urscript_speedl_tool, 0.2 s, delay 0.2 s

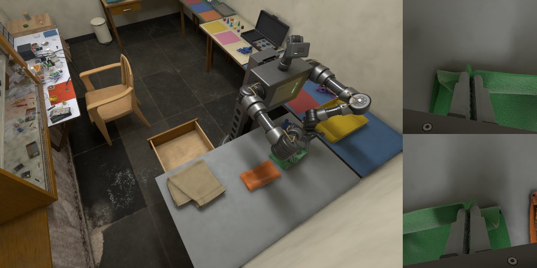R 623 1175 593, 40 86 -32, -77 12 -62, 4. L 758 1183 691, 17 86 -47, -85 -11 -51, 4. Base. Camera 2038, 1 83 56, 100 -1 0

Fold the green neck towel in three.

speedl(in_tool([0.001, 0.002, -0.003, 0.00, 0.00, 0.00]), a=5) # right
rq_move(255) # right
speedl(in_tool([-0.001, 0.002, -0.001, 0.01, 0.05, 0.01]), a=5) # left
rq_move(255) # left
set_base([0.000, 0.000, 0.00])
